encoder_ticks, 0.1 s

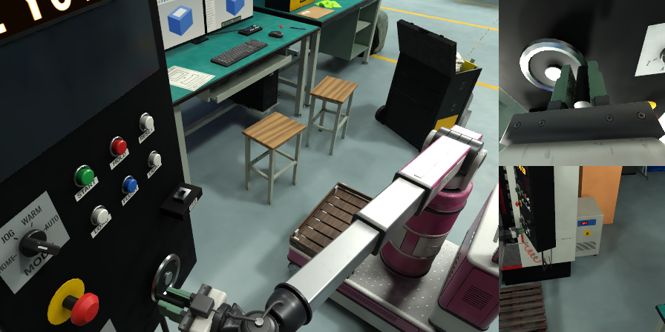R joints -84 97 226 268 -87 -67 82, 221 1076 1045, 96 29 0, -29 96 0, 19. Camera -130 1266 1693, 48 -60 -64, -78 -63 0
1092,3153,226,268,1056,1281,2986,19

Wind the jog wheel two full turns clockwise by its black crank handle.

1094,3174,224,265,1065,1282,2961,17
